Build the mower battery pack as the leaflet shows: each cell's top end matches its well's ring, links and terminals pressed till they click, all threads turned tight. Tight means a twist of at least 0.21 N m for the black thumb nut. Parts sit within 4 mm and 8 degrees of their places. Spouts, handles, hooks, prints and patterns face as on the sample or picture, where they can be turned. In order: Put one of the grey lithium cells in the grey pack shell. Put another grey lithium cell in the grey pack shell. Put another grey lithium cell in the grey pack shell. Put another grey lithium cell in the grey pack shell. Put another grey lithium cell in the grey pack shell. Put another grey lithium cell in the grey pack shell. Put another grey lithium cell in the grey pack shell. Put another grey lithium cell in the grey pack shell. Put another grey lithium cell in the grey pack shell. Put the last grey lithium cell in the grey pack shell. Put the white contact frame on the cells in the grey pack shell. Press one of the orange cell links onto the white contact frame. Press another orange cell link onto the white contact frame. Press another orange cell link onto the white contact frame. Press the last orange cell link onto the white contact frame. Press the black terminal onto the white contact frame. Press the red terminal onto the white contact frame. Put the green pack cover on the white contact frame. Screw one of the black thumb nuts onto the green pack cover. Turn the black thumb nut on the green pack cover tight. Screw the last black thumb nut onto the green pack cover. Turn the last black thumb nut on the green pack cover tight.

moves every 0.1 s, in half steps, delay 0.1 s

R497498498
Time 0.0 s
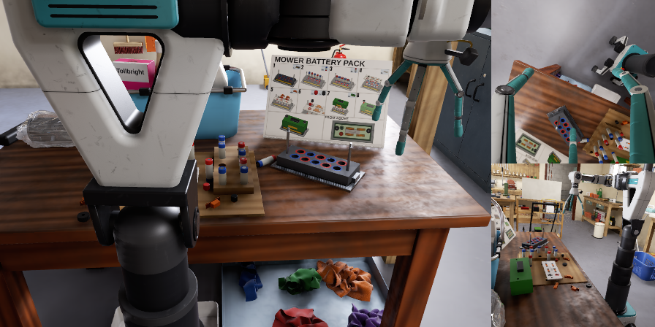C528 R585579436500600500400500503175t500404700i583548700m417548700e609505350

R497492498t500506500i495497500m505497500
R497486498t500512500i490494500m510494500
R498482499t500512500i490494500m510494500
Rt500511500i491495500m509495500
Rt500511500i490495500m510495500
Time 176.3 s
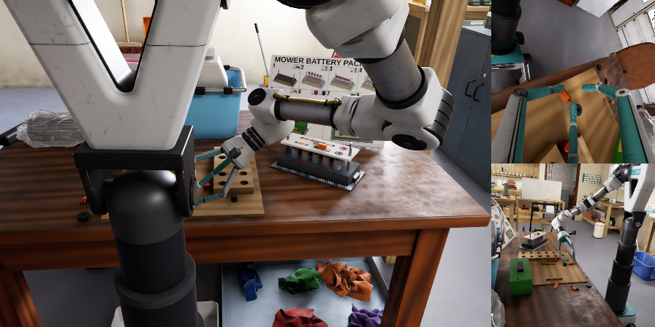C528 R463633461423560479449462577042t500472700i524514699m476514700e572559408

hold
hold
hold
hold
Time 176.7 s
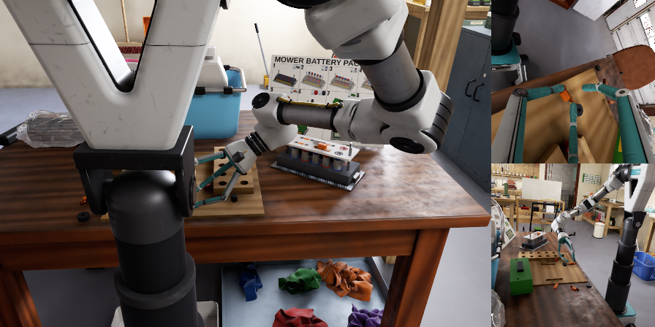C528 R463634461421557478450460577042t500472700i524514699m476514700e572560407

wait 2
R497506498499502497500t500501500i499500500m502499500
R493516496499504497500t500508498i491495498m510494497
R490522494t500502500i499499500m502498500
R488524493t500505499i494496499m507496498
R490516497500502500500t500498501i502501501m496502501
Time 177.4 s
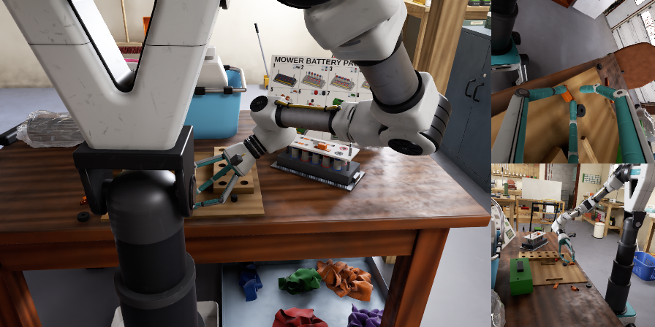C528 R463637461421558479451461578032t500477699i520511699m482511699e571561407

hold
hold
hold
hold
Rt500507500i513508501m506497500
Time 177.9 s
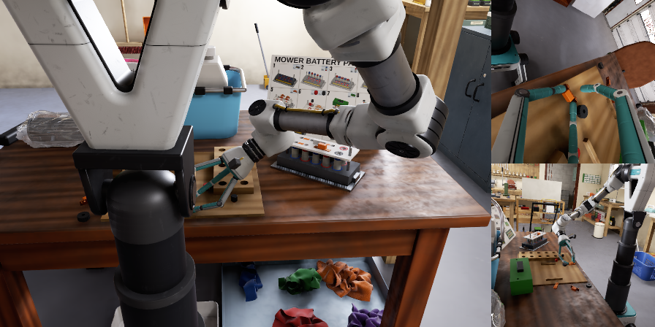C528 R462639461421558480452461579035t500476699i521512699m479512699e570562407

Ri516509502
Rt500505500i516509502
Rt500503500i516509501m503497500
Rt500504500i516509501m504495500
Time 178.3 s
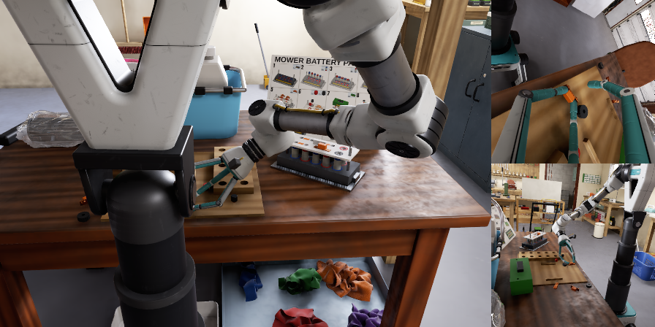C528 R462639461421558480452461579042t500481700i538522701m483511700e570562407

Rt500505499i516509499m506493499
Rt500506498i515509499m507492498
Ri512507499m507490497
Ri509505500m508489496
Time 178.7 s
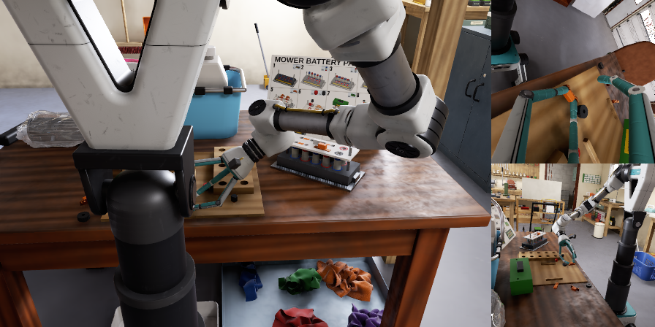C528 R462639461421558480452461579057t500482700i558534701m484510701e570562407

hold
hold
hold
R499480497
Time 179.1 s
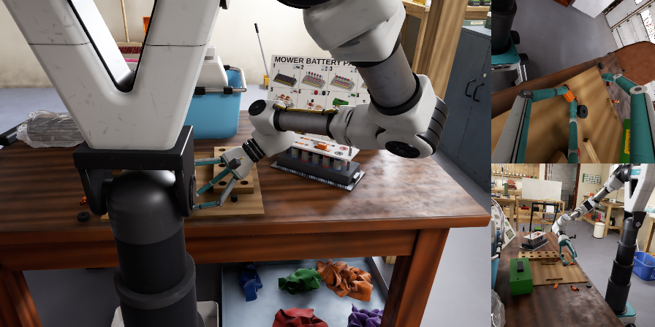C528 R462639461421558480452461579061t500481700i565537701m484509700e570562407

R500462500501500498500
R514442511505496491500
R533432526512492484500e535452523
R563430551523484469500
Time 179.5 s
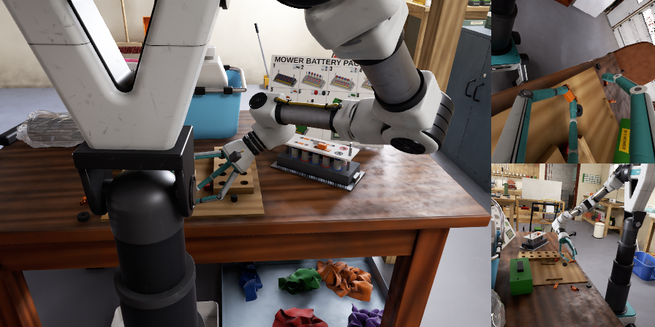C528 R463633462422560480450461578061t500481700i565537701m484509700e572560407

R590436572532478454500
R608442585540474444500
R616446591543472439500
R619448593544472438500
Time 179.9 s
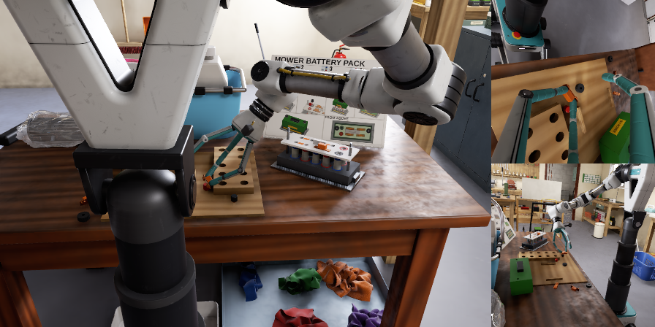C528 R479625473441579484433463564061t500481700i565537701m484509700e577550414

R619448593544472438500
R619450593544472438500
R618450591543472439500
R619452589544472438500
